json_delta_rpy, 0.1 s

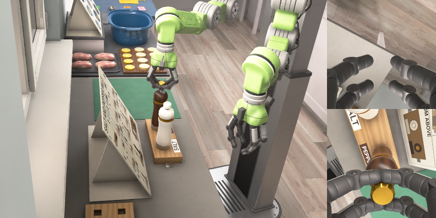R 469 81 207, 0 0 -100, 89 -46 0, 0, tips 18 -6 130, 18 4 131, -18 7 129, -18 -3 130. L 384 501 229, 0 0 -100, -26 97 0, 21, tips 18 18 147, 18 -18 147, -18 -18 146, -18 18 147. Base. Camera 994 1253 887, -36 -78 -51, -92 37 8

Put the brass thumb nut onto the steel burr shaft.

{"right": {"position": {"x": -0.1, "y": -0.1, "z": -3.0}}}
